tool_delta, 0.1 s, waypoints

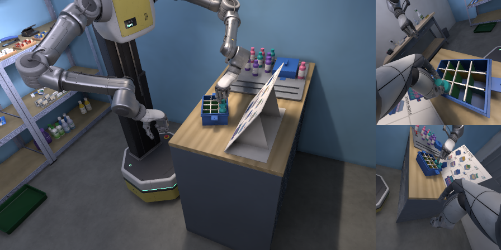R -200 719 865, 0 100 0, 88 0 48, 31, tips 13 18 134, 16 83 135, 7 47 80, -11 44 71. L 98 770 1145, -2 100 -3, 77 3 64, 7, tips 16 -36 134, 17 -68 135, 7 -49 68, -11 -47 60. Base. Camera 1700, -7 62 78, 99 11 0

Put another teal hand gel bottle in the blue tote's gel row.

R500501500500500499500t500500500i500500500m500501499r500500499 L500500505500500500493t503476491i503522491m500500500r500501500 B500499500
